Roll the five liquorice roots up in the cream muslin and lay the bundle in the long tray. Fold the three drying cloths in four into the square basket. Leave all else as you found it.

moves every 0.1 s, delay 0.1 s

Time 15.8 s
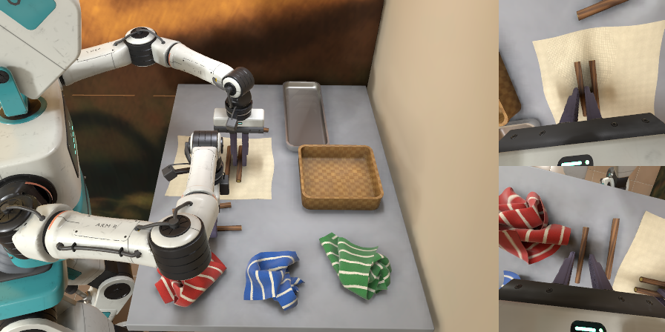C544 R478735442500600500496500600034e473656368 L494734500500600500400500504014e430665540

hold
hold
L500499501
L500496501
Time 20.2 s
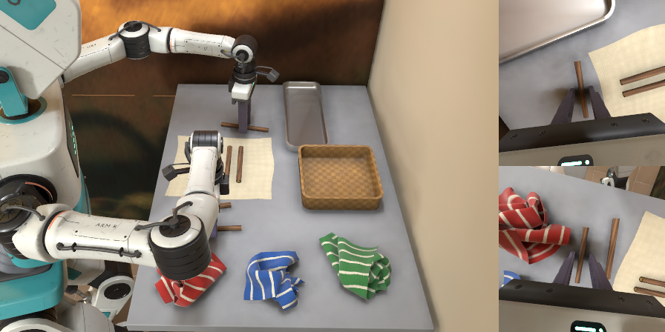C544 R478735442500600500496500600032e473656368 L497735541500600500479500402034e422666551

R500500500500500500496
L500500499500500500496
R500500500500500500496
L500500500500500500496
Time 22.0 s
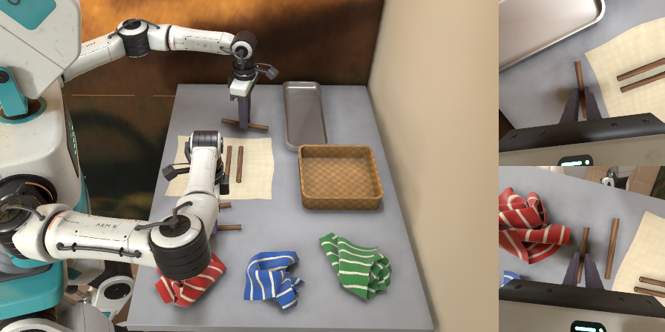C544 R478735442500600500496500600014e473656368 L497731540500600500470500405014e423664551

L499485490500513501500
L498488487500514501500
L497491484500514500500
L497495482499515500500
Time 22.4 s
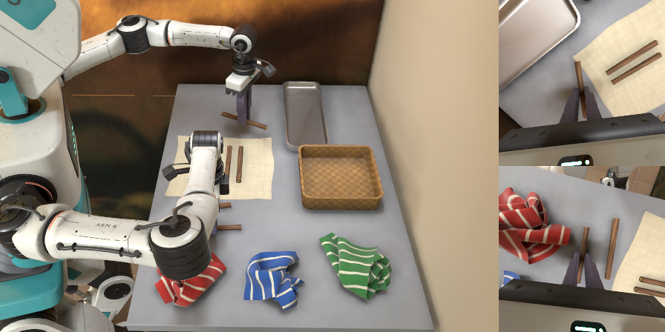C544 R478735442500600500496500600014e473656368 L497725536500600500451500413014e423661550

L497497482499515500500
L496498480500515500500
L496499478500516500500
L496499478500516500500
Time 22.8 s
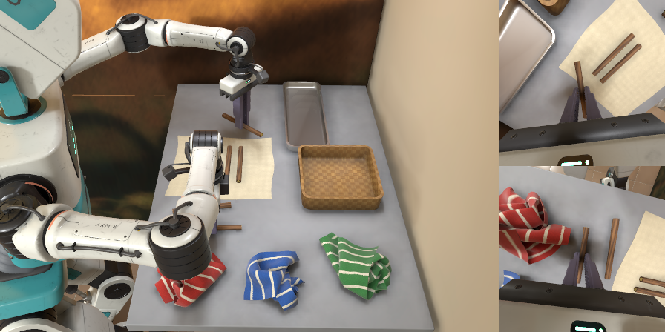C544 R478735442500600500496500600014e473656368 L495723528500600500433500426014e423660549

L495499478500516501500e501496496
L495499477499516500500
L496499477499516500500
L496499478500516500500
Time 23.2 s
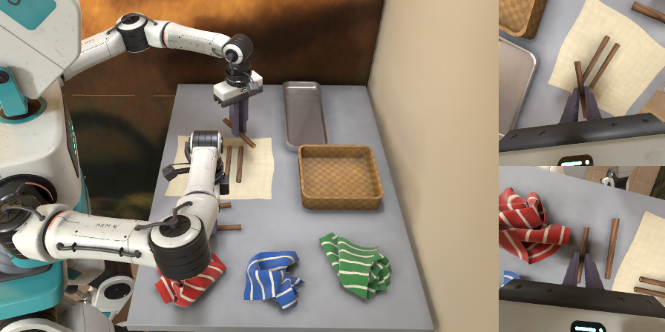C544 R478735442500600500496500600014e473656368 L493722516500600500415500447014e424659547

L496500479500516500500
L497501480500515500500
L497502481500514501500
L497502483500514500500
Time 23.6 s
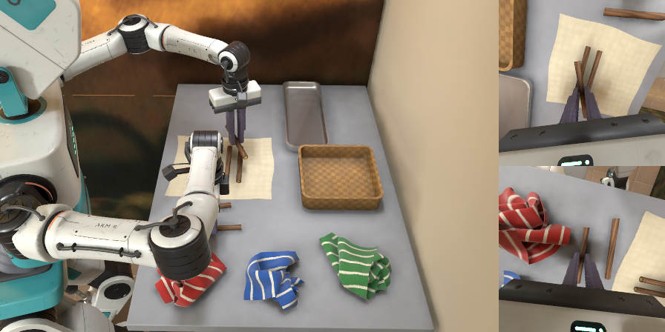C544 R478735442500600500496500600014e473656368 L491722508500600500406500466014e426659545

L497503485499513500500
L497505487499512500500
L498507490500512500500
L499507495500511500500
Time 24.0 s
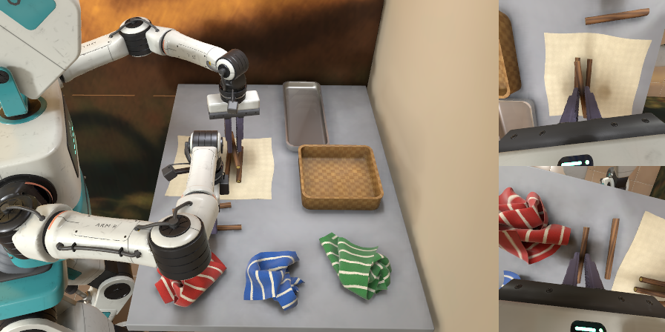C544 R478735442500600500496500600014e473656368 L490724502500600500401500486014e427660543

L500507499500509500500
L500507500500507500500
L500507500500506500500
L500507500500504500500
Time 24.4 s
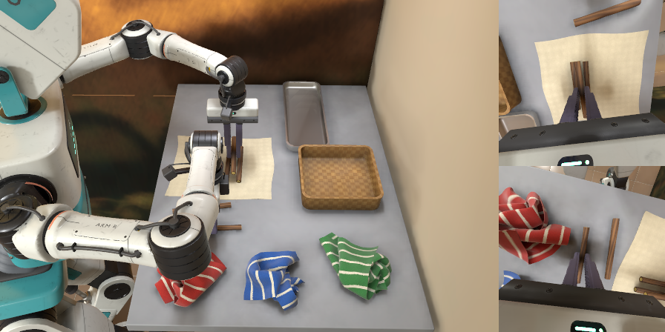C544 R478735442500600500496500600014e473656368 L490727500500600500400500501014e428661543

L500508500
L500509500
L500508500
hold
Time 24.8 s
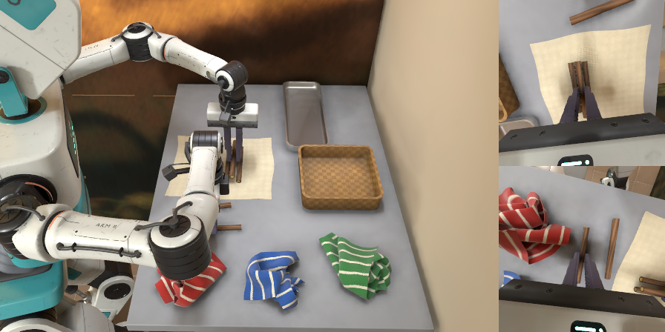C544 R478735442500600500496500600014e473656368 L490731500500600500400500504014e428663543

L500501500
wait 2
L500500501500500500510
L500500501500500500507
L500500500
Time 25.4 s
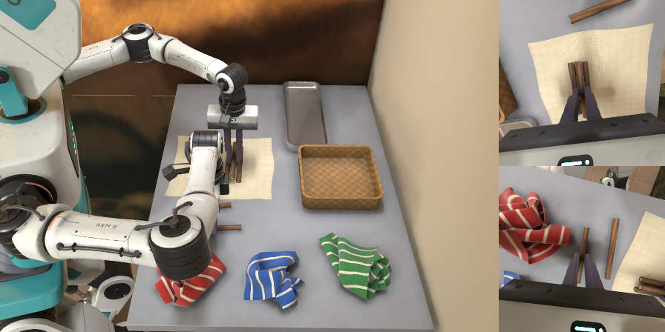C544 R478735442500600500496500600014e473656368 L490732500500600500400500504014e428664543

hold
hold
hold
L500498500
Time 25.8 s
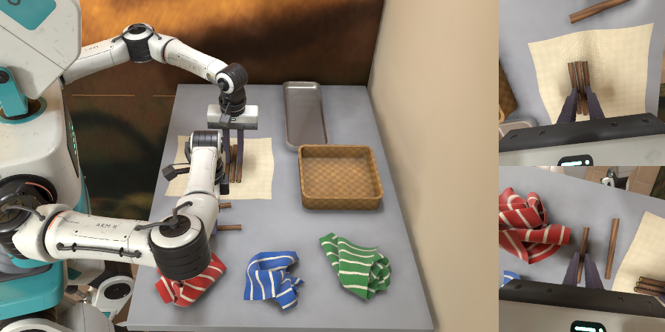C544 R478735442500600500496500600014e473656368 L490732500500600500400500504021e428664543

L500494500
L500490501
L500486503500499500500
R500498500 L501485507500498500500
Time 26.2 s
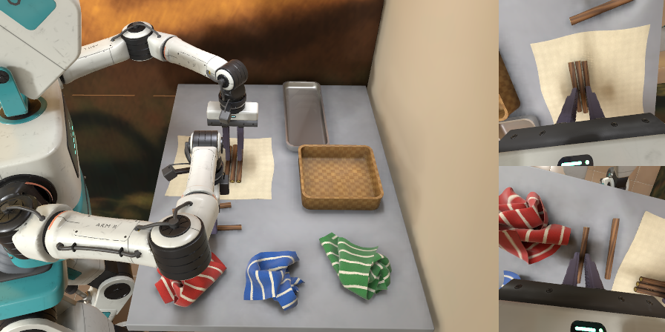C544 R478735442500600500496500600014e473656368 L490729501500600500400500504021e428663543

R500494501 L502486510499497499500
R500488501500501500500 L503489514499496499500
R500482502500502500500 L504493518499495499500
R501479503500503500500 L504496521499493499500
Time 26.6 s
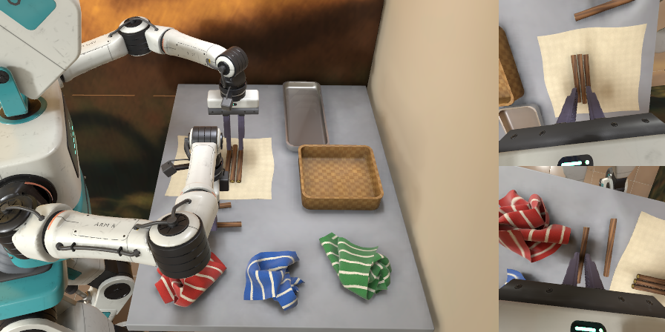C544 R478731442500600500497500600014e473655368 L491723506501600499400501499021e426660545

R501479504500503500500 L505497523499493499500
R501481506500504500500 L505497526499492498500
R501486508500506500500 L506497528499491498500
R502492510500509500500 L506497530498491498500
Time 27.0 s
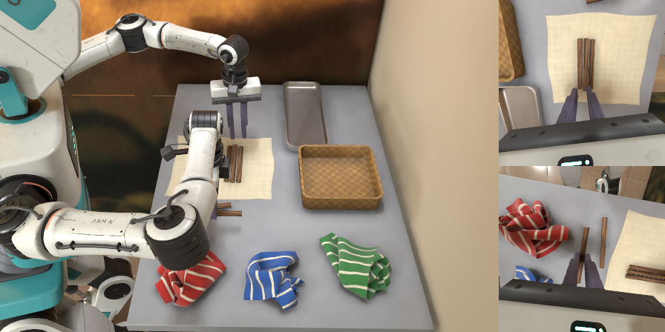C544 R478722444500600500503500600014e472651369 L493722516504600497401503487021e423660549

R503497512500510500500 L506497530498491498500
R504500514500511500500 L506498531498491498500
R504500516500513500500 L507498532498491498500
R504500518500514500500e502495518 L507498532498491499500
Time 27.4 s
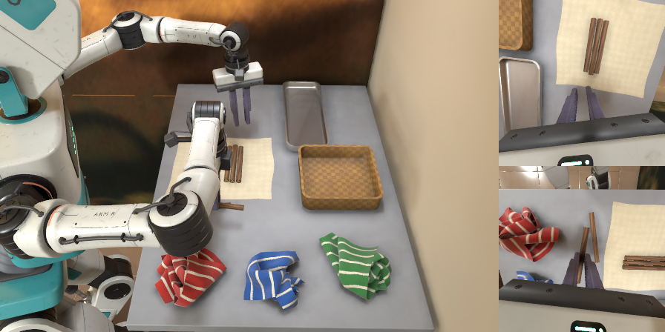C544 R480721450500600500519500598014e473650374 L496720530507600495404505473021e419660554

R504500519500515499500e501494519 L507498532498490499500
R505500520501516499500 L506498531498490498500
R505501521501517500500 L506499530498491498500
R505500522500518500500 L506498528498492499500
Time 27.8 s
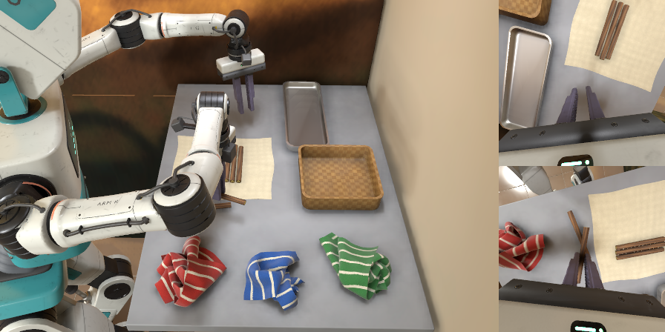C544 R482721459500600500544500590014e474648385 L499719546510599492410506458021e418661556

R506500523500519500500 L505499527498493499500
R506500524501519499500 L505499524499493499500
R505500524501519499500 L505498521499493499500
R506500523500519499500 L504498518499494499500
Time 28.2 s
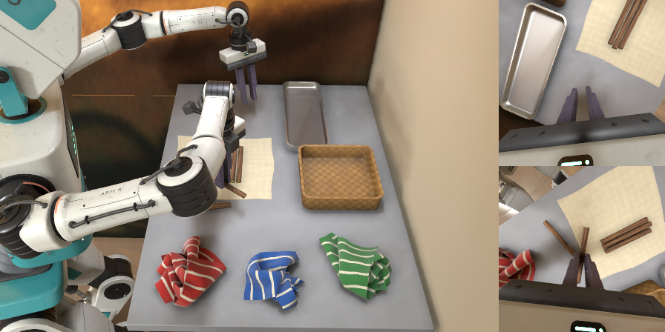C544 R484721469500600500566500575014e474648393 L501719555512599490414505449021e418661556

R506500524500519500500 L503499516499496499500
R505500524501519500500 L503499511499497499500
R506500523501519499500
R506500523500518499500 L500500500
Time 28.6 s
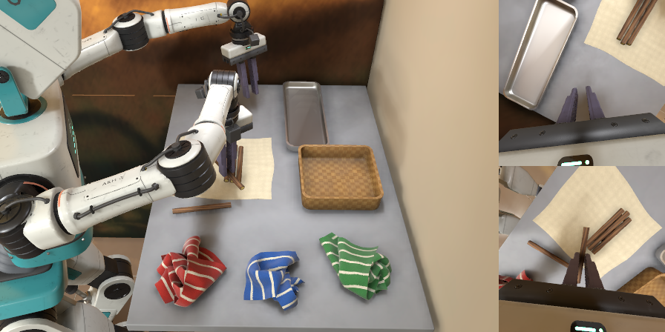C544 R487721480500600500587500550014e472648407 L502718561514598489417505444021e420661554

R505501523500517500500
R505503522501517500500
R505505520501517499500
R505506519500516499500
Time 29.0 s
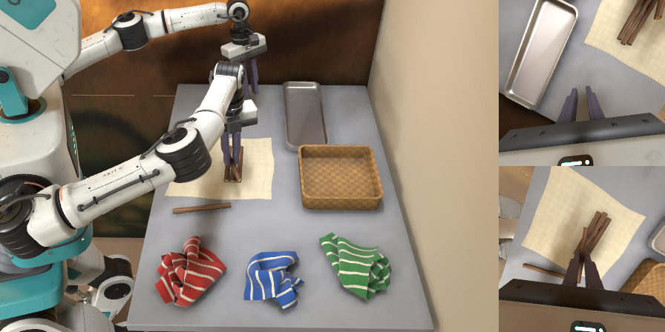C544 R489722489500600500596500528014e470650415 L502719561514598489417506444021e419661554

R504507518500514500500
R504508516500513500500
R504509514501512499500
R503508513501510499500
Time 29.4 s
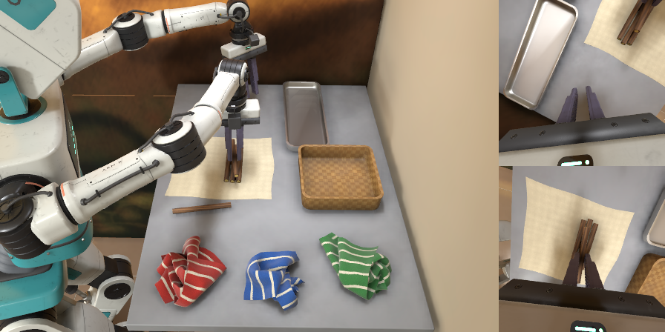C544 R491725496499600500600501507014e467653425 L502719561514598489417506444021e419661554

R502507511500508500500
R501506508500506500500
R501505503
R501504500
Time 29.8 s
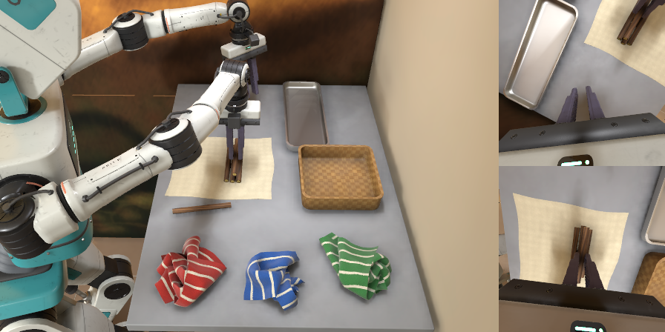C544 R491728500500600500600500496014e464656430 L502719561514598489417506444021e420661554

hold
hold
hold
R500502500
R500504500
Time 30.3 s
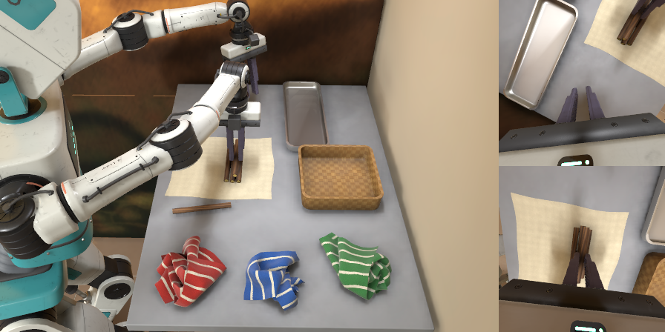C544 R492729500500600500600500496014e464657430 L502719561514598489417506444021e420661554

R500505500
R500505500500500500510
R500503500500500500507
hold
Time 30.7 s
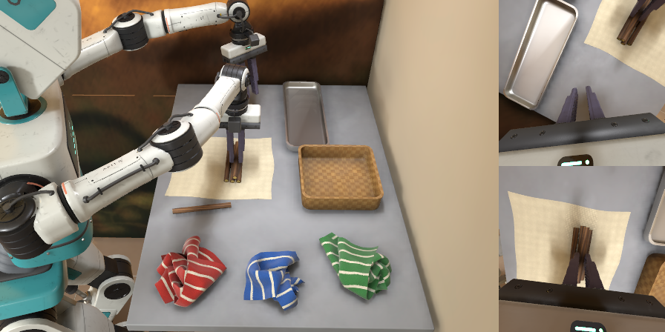C544 R492731500500600500600500496014e465658430 L502719561514598489417506444021e420661554

hold
hold
hold
hold
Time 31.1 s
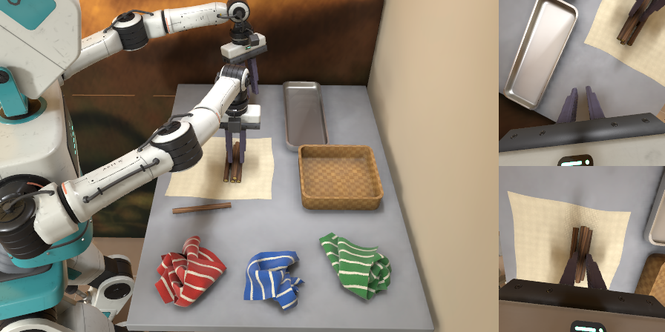C544 R492731500500600500600500496021e465658430 L502719561514598489417506444021e420661554

hold
R500495500
R500490500
R500487499500499500500
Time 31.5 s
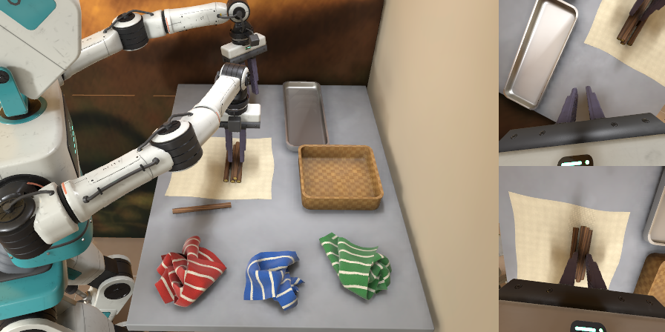C544 R492730500500600500600500496021e464658430 L502719561514598489417506444021e420661554

R500486499500498500500
R499485498500498500500
R498486496500497500503
R497490493500495500500
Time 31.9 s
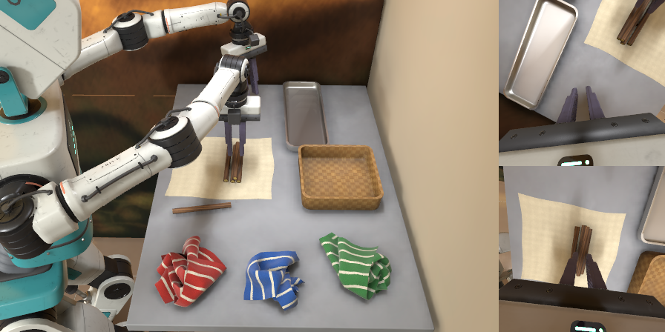C544 R491723499500600500600500498021e464654429 L502719561514598489417506444021e420661554

R496493490499494500500e503490489
R495496488499493500500e504489487
R493500487500491501500
R493501485500489501500
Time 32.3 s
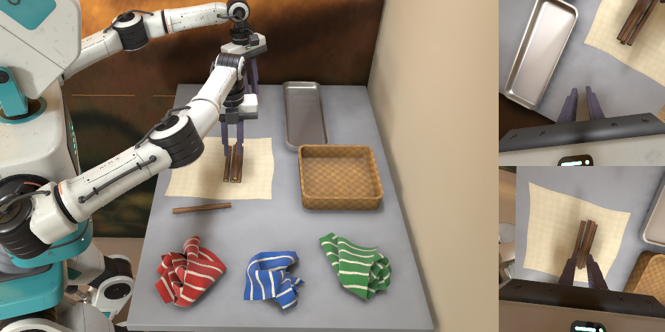C544 R489721495500600500600500509024e466650425 L502718561514598489417506444021e420661554

R492501483500488500503
R490500481500487500500
R489501480500486500500
R490501480500486501500
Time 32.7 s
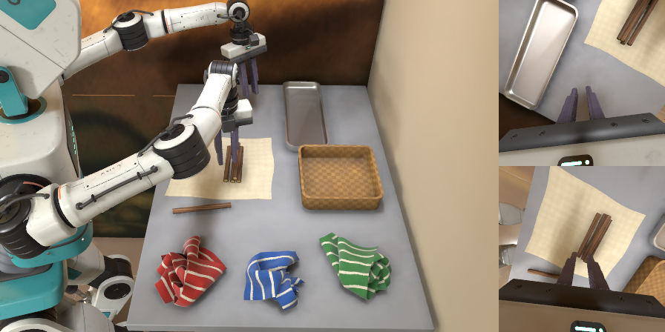C544 R485721487500600500596499528027e469648415 L502719561514598489417506444021e420661554

R490501479499485501500
R489502478499484500500
R488502479500483500503
R489502479500483501500
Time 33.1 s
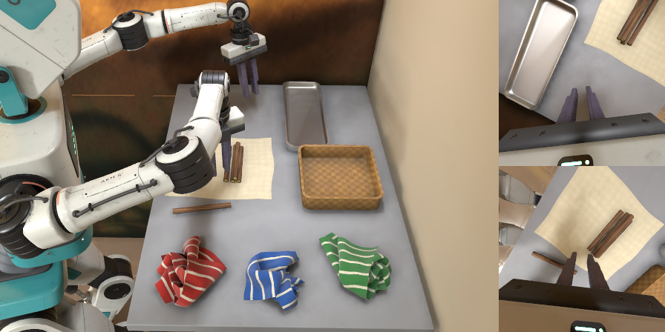C544 R480722478501600500587499549027e472646405 L502719561514598489417506444021e419661554

R489502479499482501504
R489502479499482501500
R490502480500482500500
R491502482500482500500
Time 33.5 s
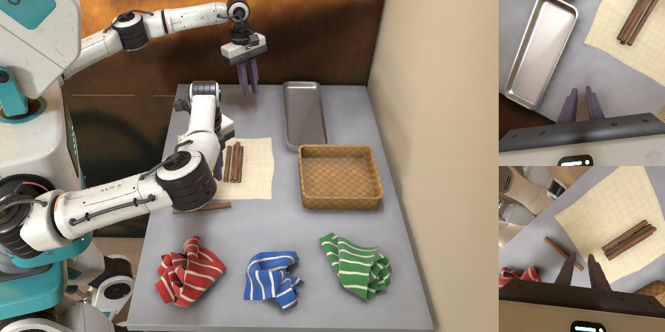C544 R476723469500600500570500571031e474647395 L502719561514598489417506444021e419661554

R491502483499482501500
R491503485499482501500
R493503486500482500503
R494504488500482500500
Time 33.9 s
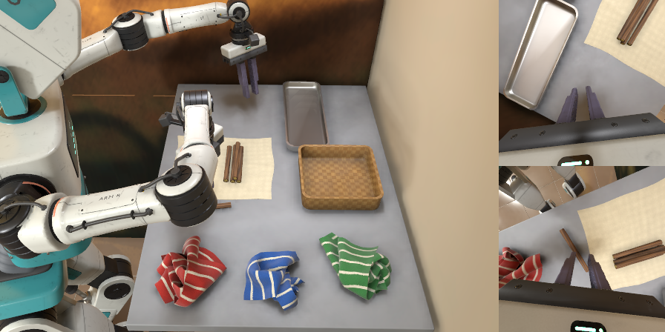C544 R472724462500600500548500588031e474648388 L502719561514598489417506444021e419661554

R495504491499483501500
R497504495499484501500e500501498
R499505499500484500500
R500506500500485500500
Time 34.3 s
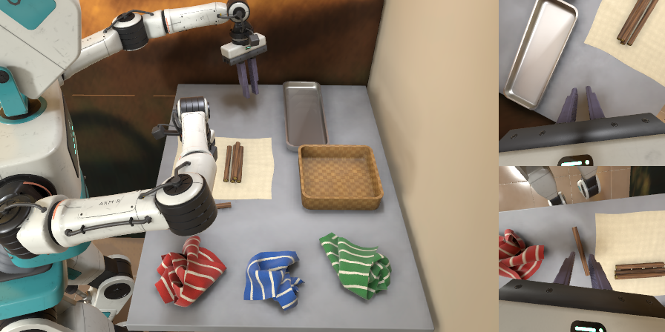C544 R470726459500600500520500598034e474649384 L502719561514598489417506444021e419661554

R500506500500486500500
R501506500500487500500
R500506500500488500500
R500507500500489500500
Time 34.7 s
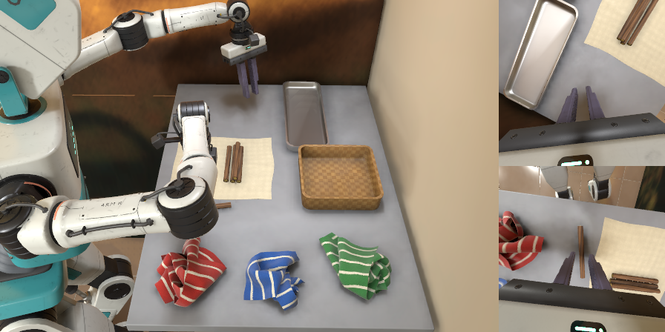C544 R470728459500600500502500600034e475651384 L502719561514598489417506444021e419661554

R500507500500490500500
R500508500500491500500
R500508500500493500500
R500509500500496500500
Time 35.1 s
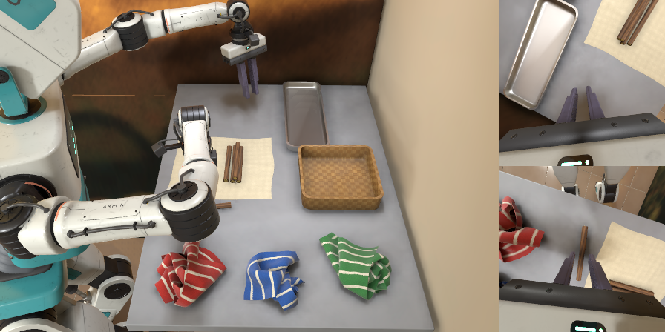C544 R470732459500600500487500599034e475653384 L502719561514598489417506444021e419661554

R500509500
hold
hold
R500500500500500500496
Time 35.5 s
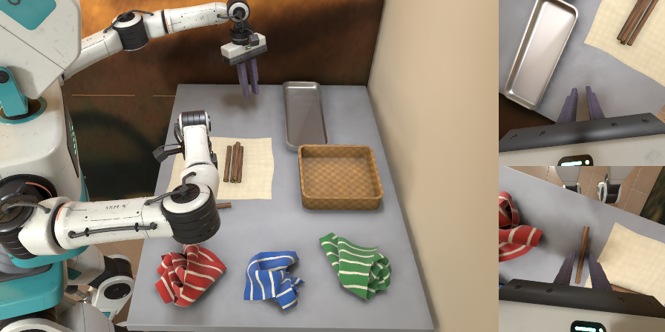C544 R470734459500600500485500599034e476655385 L502719561514598489417506444021e420661554

hold
hold
R500500500500501500496
hold
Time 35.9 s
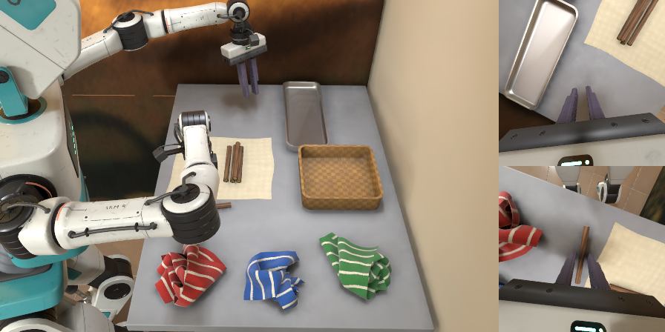C544 R470735459500600500485500599025e476655385 L502719561514598489417506444021e420661554

R500500500500500500496
hold
R500500500500500500496
hold
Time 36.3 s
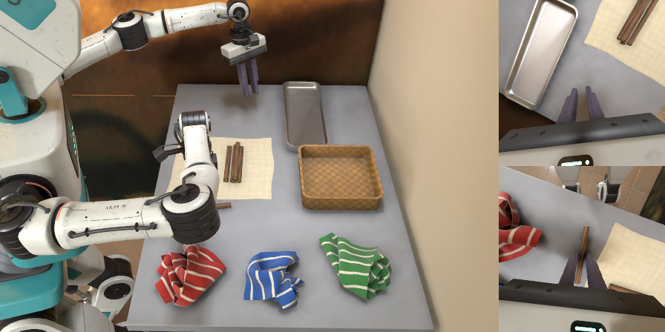C544 R470735459500600500486500599017e476655385 L502719561514598489417506444021e420661554

R500500500500500500496
hold
R500500500500500500496
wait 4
R500494501500501500500
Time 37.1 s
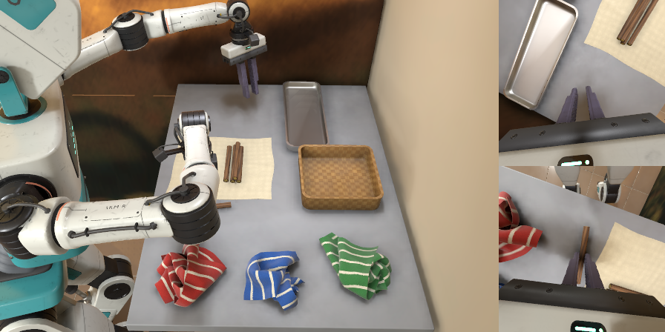C544 R470735459500600500486500599014e476655385 L502719561514598489417506444021e420661554

R500488501500502500500
R501485503500503500500
R502483504500505500500
R503483506500506500500e497487506
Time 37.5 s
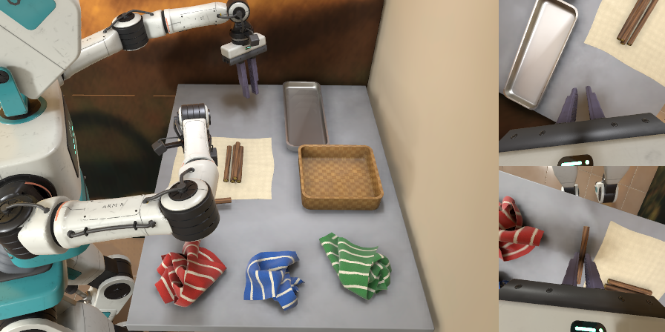C544 R471729459500600500489500599014e475653385 L502719561514598489417506444021e420661554

R504484508500508500500e497487508
R504487511500510500500e498492510
R505491512500511500500e499496512
R506495514500512500500
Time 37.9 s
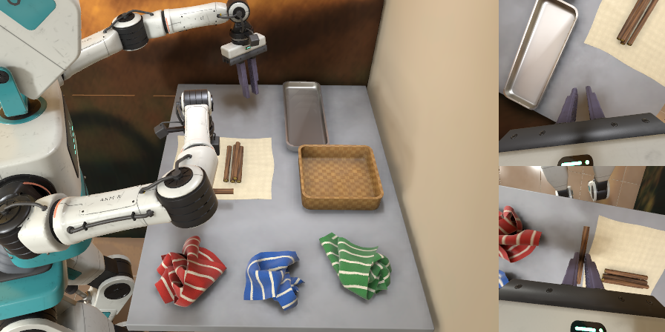C544 R472723463500600500503500600014e474649388 L502719561514598489417506444021e420662554

R506497515500513499500
R507498516500514499500
R507499518500515500500
R507499519501516500500
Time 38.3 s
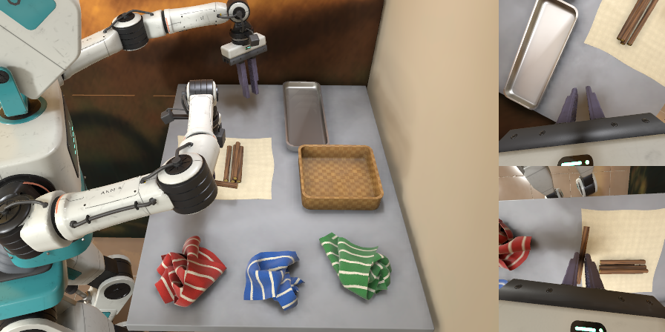C544 R475722470500600500523500597014e474648395 L502718561514598489417506444021e420661554

R508499519501517499500
R509499519500518499500
R508500520500518500500
R508500520501518500500
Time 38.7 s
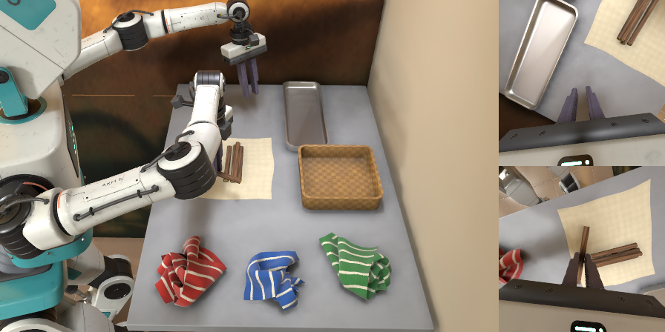C544 R479721479500600499548501588014e473648403 L502719561514598489417506444021e420661554

R508499520501519499500
R508499520500519499500
R508500519500519500500
R508500518501518500500
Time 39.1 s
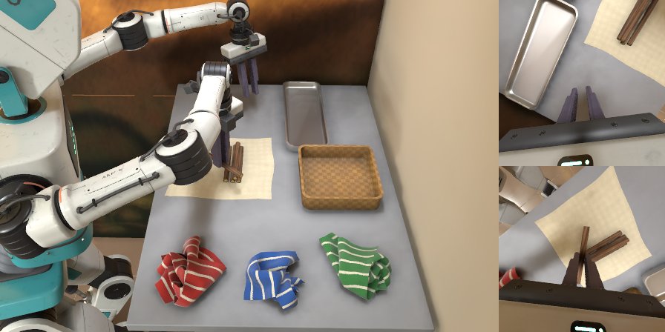C544 R482721487500600499571501570014e471649413 L502719561514598489417506444021e420661554

R507500517501518499500
R506500517500518499500
R506501516500518500500
R506503514500517500500
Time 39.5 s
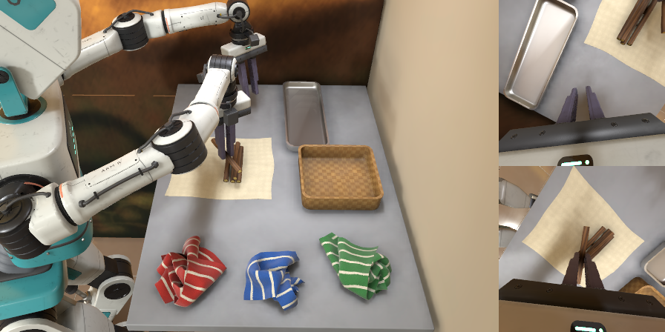C544 R485721495500600500588500548014e468650421 L502719561514598489417506444021e420661554

R505504512501517499500
R504504510501516499500
R504504508500515500500
R502505505500514500500
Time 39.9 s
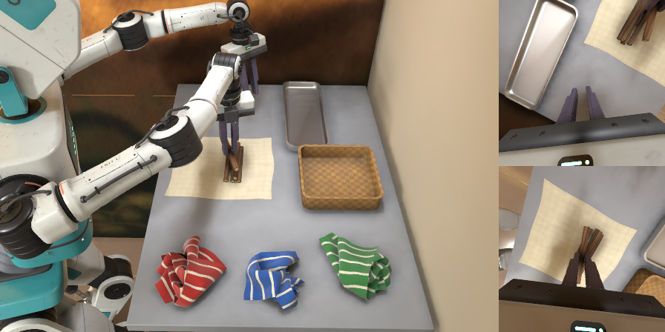C544 R487723500500600500597500524014e465652428 L502718561514598489417506444021e420661554

R501506502500513499500
R500506500500512499500
R500506500500510500500
R500506500500509500500
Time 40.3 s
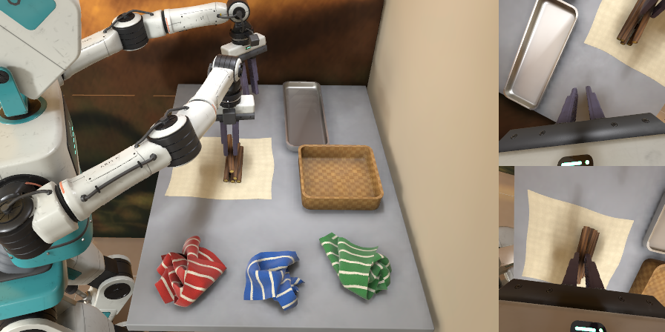C544 R488725501500600500600500505014e464654430 L502719561514598489417506444021e420661554

R500505500500507500500
R500505500500504500500
R500505500
R500504500
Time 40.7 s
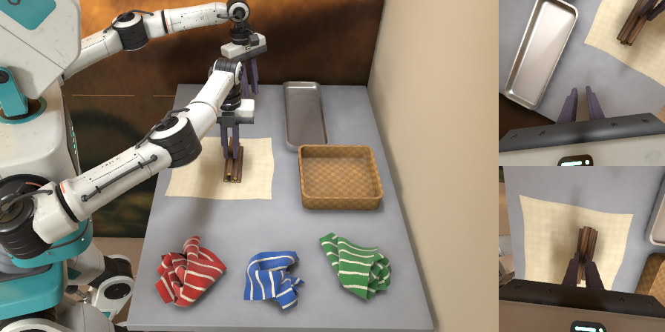C544 R488728501500600500600500496014e464655430 L502719561514598489417506444021e420661554

R500503500
hold
hold
R500500500
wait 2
R500501500
R500501500500500500510
